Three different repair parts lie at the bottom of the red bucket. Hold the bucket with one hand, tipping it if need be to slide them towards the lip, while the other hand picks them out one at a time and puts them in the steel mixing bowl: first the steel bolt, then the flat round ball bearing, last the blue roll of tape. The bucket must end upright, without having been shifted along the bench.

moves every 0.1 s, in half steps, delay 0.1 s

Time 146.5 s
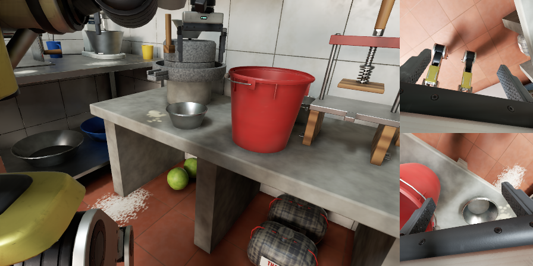C525 R501522425500600500401500483110e540462364 L413506421500600500599500517110e347463392

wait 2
R505498502500498500500
R510494505502496499500
R517492506502494499500e503498490
R524490508503492501500e502498488
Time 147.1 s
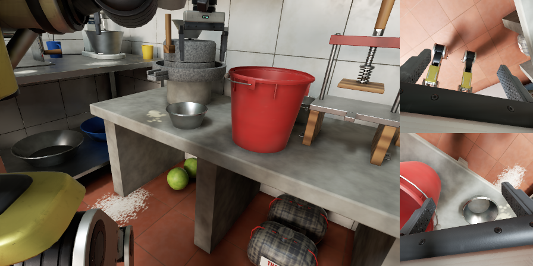C525 R503521425500600501402500481110e540462363 L413506421500600500599500517110e347463392

R532486509503488501500e505500485
R538482509504486500500e506502483
R544480508504484500500e505500481
R550480508504480500500e505502481
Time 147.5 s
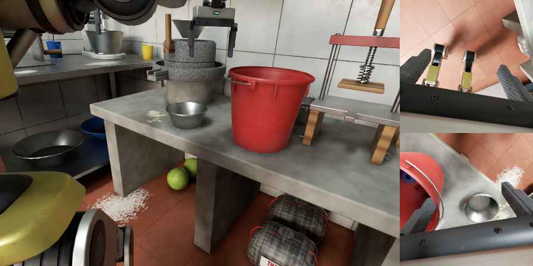C525 R511518427499600504404500471110e541462360 L413506421500600500599500517110e347463392

R557480508504478500500e506504478
R560478504506476500500e508506476
R565478502507474502500e508508476
R568478499507472502500e508510476
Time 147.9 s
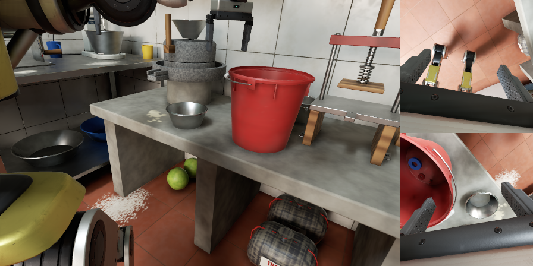C525 R524513429497600508411501454110e543464354 L413506421500600500599500517110e347463392

R569482495507470502500e508514476
R570484492507468502500
R568488488508466503500
R568492486510464503500e508520477
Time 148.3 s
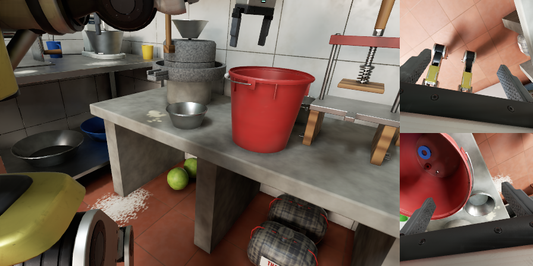C525 R539509427491599512425502434110e545467349 L413506421500600500599500517110e347463392

R566494483510464503500e508526477
R563498480510462505500e508528482
R558504479510460505500e506526489
R555508481512460504500e505524491
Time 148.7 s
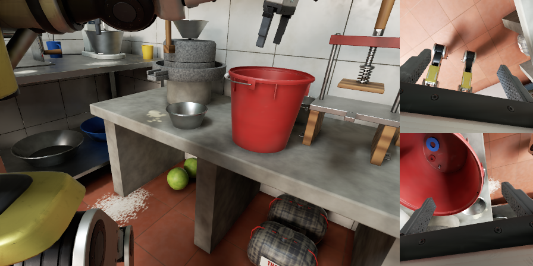C525 R553509423484597517446506416110e546472345 L413506421500600500599500517110e347463392

R550510480513460501500e505524491
R546512480514460503500e503524492
R541514479514462503500e503528492
R536516482514462503500e503526497
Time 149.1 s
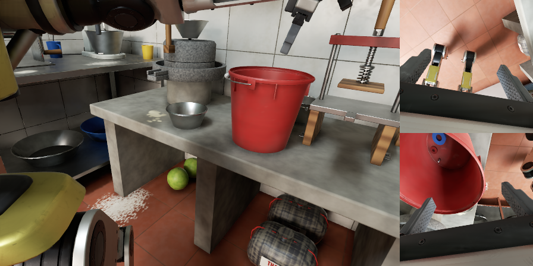C525 R563512419475595521472514405110e547478344 L413506421500600500599500517110e347463392

R531516486515464500500e502522499
R526516485515466500500e503520501
R523514487515468500500e503520503
R520514490515470500500e501516502
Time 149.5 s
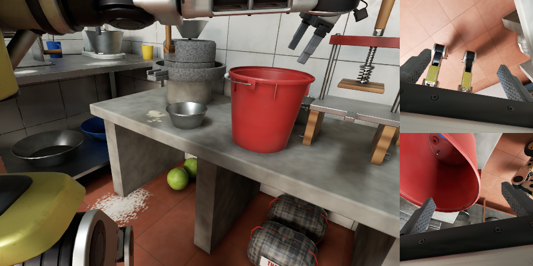C525 R569515416468591525497525403110e548483344 L413506421500600500599500517110e347463392

R516514492513472501500e499514503
R514512492511474500500e500512504
R512510493511478500500e500510504
R509508494511482500500e501508502
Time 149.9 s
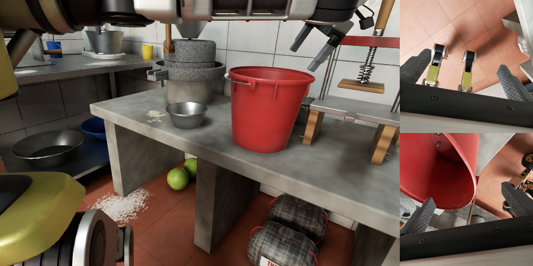C525 R572517414463589527515534407110e548485345 L413506421500600500599500517110e347463392

R507508495508486499500e502508499
R503504497506490500500e503506501
R504504499
R502502499502498499500
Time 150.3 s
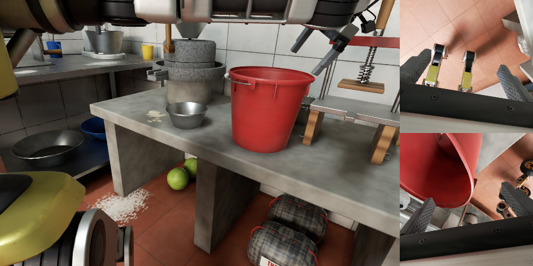C525 R573519413461588528523539411110e548486345 L413506421500600500599500517110e347463392

hold
hold
hold
hold
R500510500e499510503 L500510500e500510500
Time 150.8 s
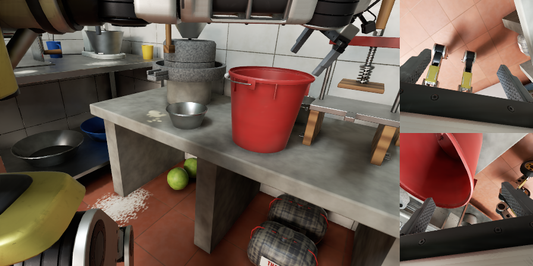C525 R573519413461588528523539411110e548486345 L413506421500600500599500517110e347463392

R500526500e499526503 L500526500e500526500
R500538500e499540503 L500540500e500538500
R500542500e501542502 L500542500e500542500
R500536500e499538503 L500534500e500538500
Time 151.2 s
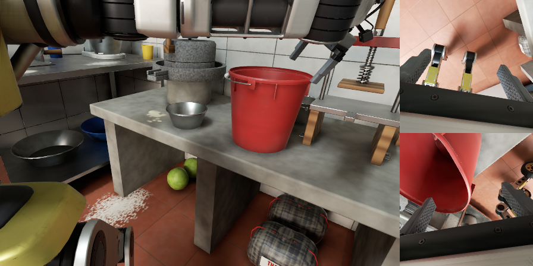C525 R573526413461588528523539411110e548494345 L413514421500600500599500517110e347470392

R500522500e499522503 L500520500e500524500
hold
R500500500
hold
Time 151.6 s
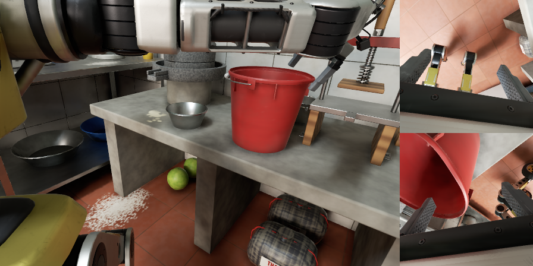C525 R573529413461588528523539411110e548496345 L413516421500600500599500517110e347473392

hold
R487510505500500500460
R474522510500500500460
R475530512498500501460
R483532511498500501462
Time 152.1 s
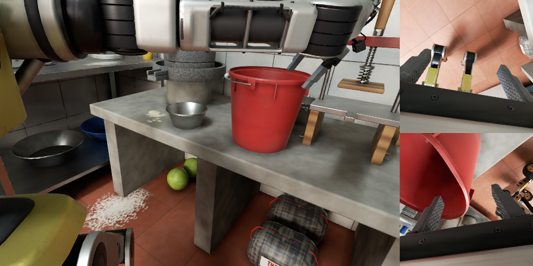C525 R570532415461588528523539411070e548497343 L413516421500600500599500517110e347473392

R488526509
R491518506
R494510502
hold
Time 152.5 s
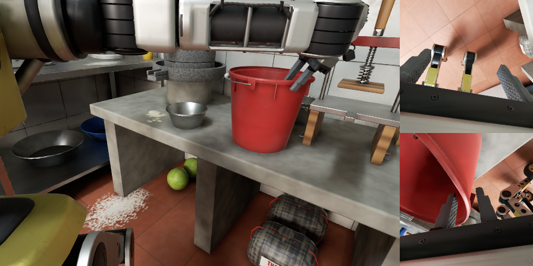C525 R567537416461588527523538411032e548497342 L413516421500600500599500517110e347473392

hold
R502500499502500499468
hold
R500500500500500500500
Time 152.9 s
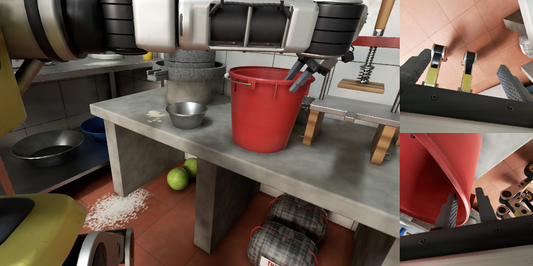C525 R567537416461588528523539411007e548497342 L413516421500600500599500517110e347473392

hold
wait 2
R500504500
R499508498
R500510494
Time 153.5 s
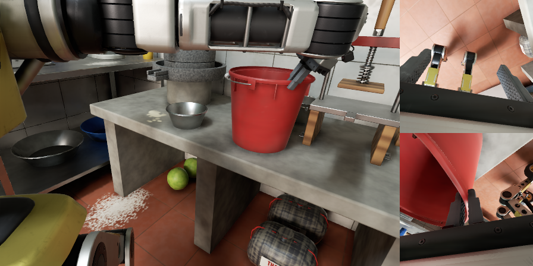C525 R567537416461588528523539411007e548497342 L412516421500600500599500517110e347473392

R500510489502500499500
R499512481501500497500
R498512473500500496500
R496514467500500494500
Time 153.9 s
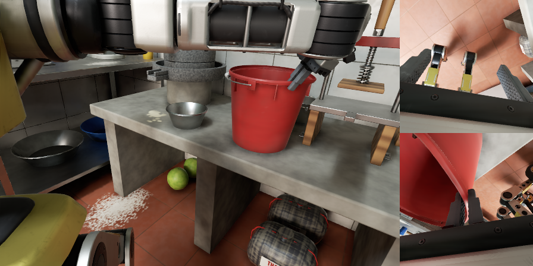C525 R567537414462587531523541412007e548497336 L412516421500600500599500517110e347473392

R492514464499500492500 L504500500500500500496
R488514464499500492500 L515504500502500493500
R484514465500500489500 L530510501503500486492
R484512470500500489500 L545518500506498478500
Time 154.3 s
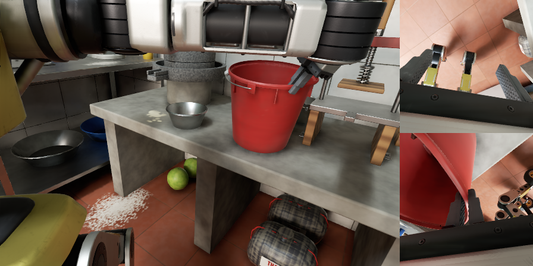C525 R565538407467588533525542413008e546498325 L415517421504600501599496517098e347474393

R485512474501500491500 L559522498506498472492
R488512479502500493500 L566524498507500467500
R491510482502498495500 L568522499508500467492
R495510487503498497500 L568522499508498467500
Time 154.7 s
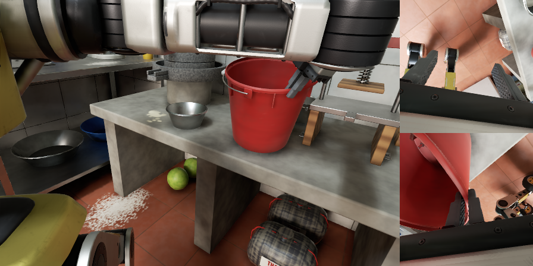C525 R562540402473589536527543414008e544498318 L427521421524597506595475517082e347481394

R496510489503500497500 L570524498507498467492
R496510489501500497500 L570524498507498467500
R496510491501500497500 L568522497508498467491
R496510489501500497500 L568522497508500467500
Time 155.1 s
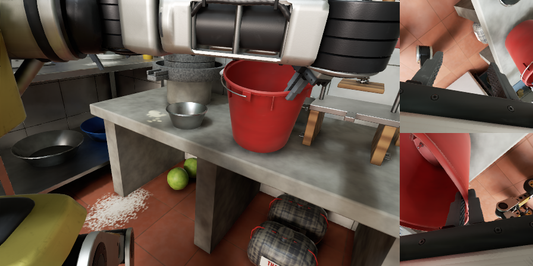C525 R561540399474588540528546416008e542499314 L442526420547588511586452516065e347490396

R496510489501500497500 L568522497507500467492
R496510491501500497500 L568522499507498467500
R496508491501500497500 L566520500507498469492
R496510491501500497500 L566520498507498469500
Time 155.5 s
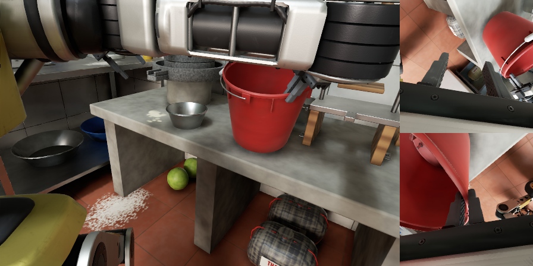C525 R561541397475587542528548417008e541500310 L457531420566573516572432514049e351500397

R496510491501500497500 L566520498507498469495
R496510491501500497500 L565522496507498469500
R498510490501500497500 L564522499508498471500
R497510488501500497500e493510488 L564520499508500471500
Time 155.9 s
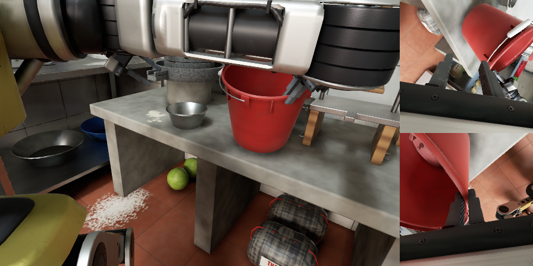C525 R560542395477586545529550419008e539502307 L471535419581555520554417510044e356511396

R496510489501500497500e490514487 L563520497506500472500e536560488
R496510491503500497500e490510487 L563522497506498472500e540562482
R496510491503498497500 L561520497507498474500e544566476
R496510491504500499500 L558520499506498476500e547564473
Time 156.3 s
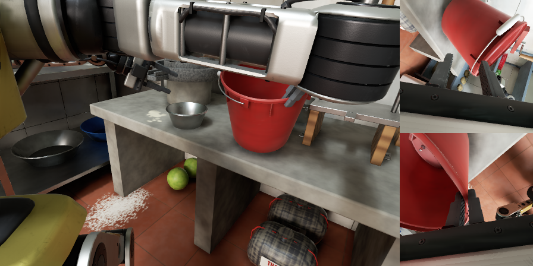C525 R559543393478585548530552420008e537504303 L485539418590536523536407506044e365524393

R496510491503500497500 L553516498505498479500
R496510491503500497500 L546516497504498483500
R496510491 L536514499503498486500
R496510491502500499500 L526510501501500491500
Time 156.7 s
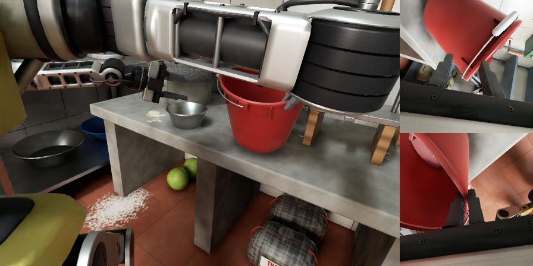C525 R558544391479584551531555422008e534505300 L496543418594522525522402503044e374534387

R496510491502500499500 L517506500500500496500
R497508493501500497500 L510504498
R498508494 L503502501
hold
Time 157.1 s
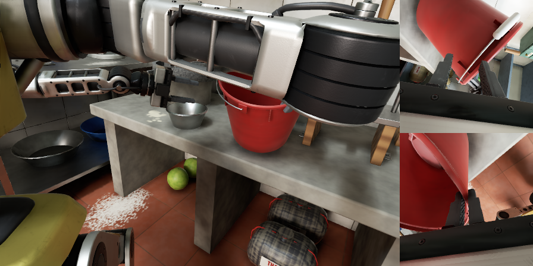C525 R557545389481582553532556424008e532507298 L499544417595519525519402503044e376535386

hold
hold
R496502501497502499500
R493502503497502497500
R487500505496502495500
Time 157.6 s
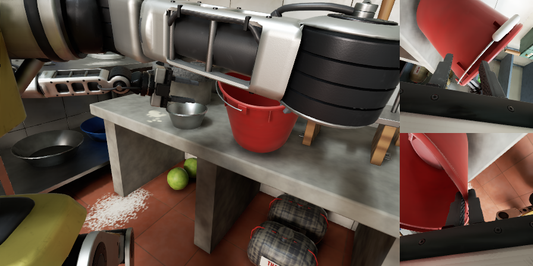C525 R557545389482583553532556423008e532506297 L499544418595519525519402503044e376535387

R481496507494502491500
R478494509494502490500
R475492512493502488500
R472490515491504488500
